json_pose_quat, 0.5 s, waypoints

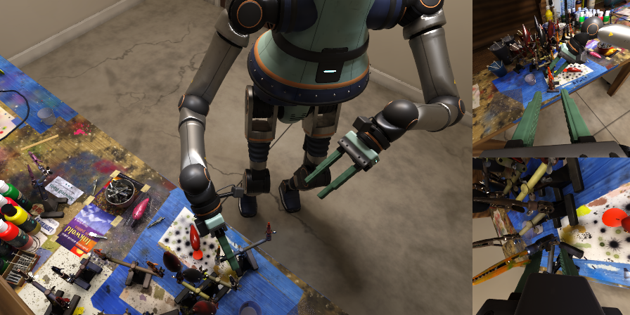R 566 -323 70, 63 32 -71, -71 -15 -69, 31. L 474 -125 238, 35 -75 -57, -93 -36 -9, 34. Camera 785 -380 842, -55 12 -82, 14 99 5
{"right": {"position": [0.566, -0.323, 0.070], "rotation": [0.339, -0.740, 0.556, -0.168], "gripper": 0.031}, "left": {"position": [0.474, -0.125, 0.238], "rotation": [0.230, 0.720, -0.515, 0.405], "gripper": 0.034}}

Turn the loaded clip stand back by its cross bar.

{"right": {"position": [0.566, -0.323, 0.071], "gripper": 0.000}, "left": {"position": [0.475, -0.126, 0.238], "rotation": [0.229, 0.723, -0.512, 0.404]}}
